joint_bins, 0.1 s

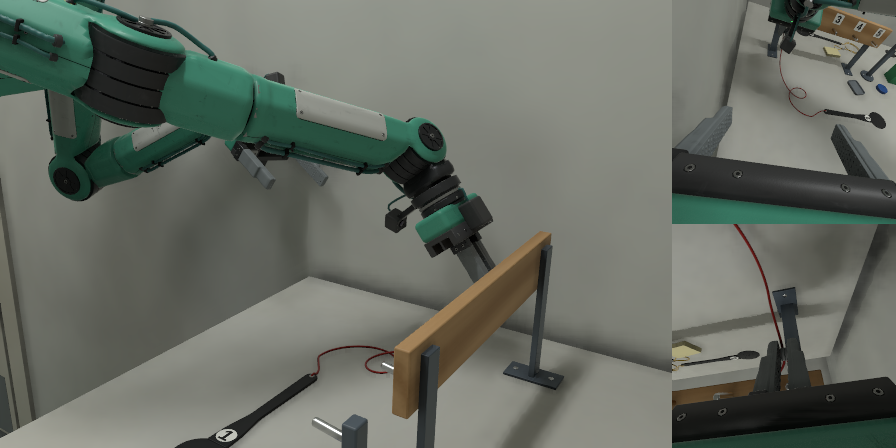R joints 68 -13 -93 30 -142 60 -100, 815 57 914, 58 -19 -79, 31 95 0, 8. L joints -14 11 2 132 -144 61 -14, 490 204 1001, 75 -44 -50, -42 -89 15, 110. Torso joints 777. Camera 845 -781 1258, -27 92 -30, 96 28 1

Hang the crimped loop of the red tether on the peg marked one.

127 126 128 123 129 125 126 0 128 128 128 128 128 128 128 255 128
